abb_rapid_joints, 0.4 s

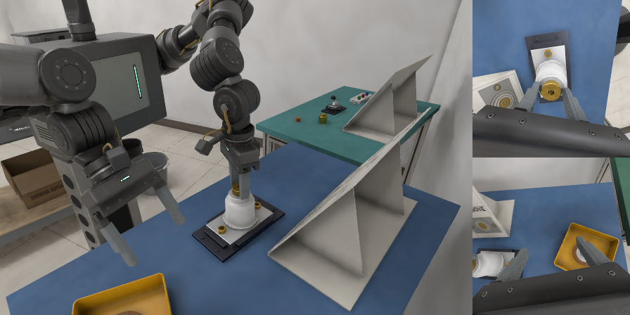R joints 121 40 -115 131 -71 -23 -1, 542 -265 167, 60 -1 -80, -1 -100 0, 94. L joints 117 -10 -124 76 -57 34 -126, 552 -24 119, 0 0 -100, -82 57 0, 46. Torso joints 690. Base. Camera 842 -474 510, -48 72 -50, 84 54 -3
T_ROB_R: MoveAbsJ [121.1,40.0,-115.4,131.1,-70.6,-22.5,-1.4], vmax, fine, tool0;
T_ROB_R: g_MoveTo 94.0;
T_ROB_L: MoveAbsJ [117.0,-10.0,-123.9,76.4,-57.3,34.4,-126.3], vmax, fine, tool0;
T_ROB_L: g_MoveTo 46.0;
Set_torso [690.0];
Set_base [0.0,0.0,0.0];

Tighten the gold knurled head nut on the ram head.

T_ROB_L: MoveAbsJ [112.0,-8.5,-114.7,72.9,-69.3,28.7,-81.6], vmax, fine, tool0;
